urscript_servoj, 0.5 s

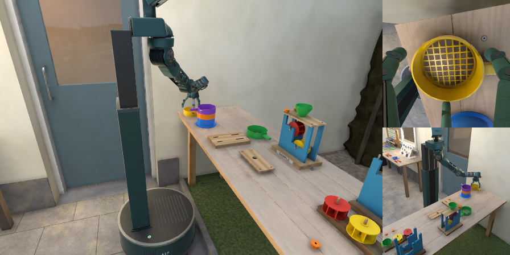R joints -45 46 47 46 -97 88, 384 434 55, -8 7 -99, 78 -62 -11, 140, tips 0 -80 154, 67 39 154, -67 39 154. Torso joints 655. Base. Camera -138 -1206 632, 28 87 -40, 95 -30 1
servoj([-0.7807, 0.7998, 0.8265, 0.8057, -1.6913, 1.5291])
rq_move(14)
set_thumb([0.000, -0.080, 0.154])
set_index([0.067, 0.039, 0.154])
set_middle([-0.067, 0.039, 0.154])
set_torso([0.655])
set_base([0.000, 0.000, 0.0000])

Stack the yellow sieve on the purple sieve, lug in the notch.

servoj([-0.7822, 0.8147, 0.7054, 0.7964, -1.6122, 1.4512])
rq_move(1)
set_thumb([0.000, -0.082, 0.153])
set_index([0.071, 0.041, 0.152])
set_middle([-0.071, 0.041, 0.152])
set_base([0.000, 0.000, -0.0001])
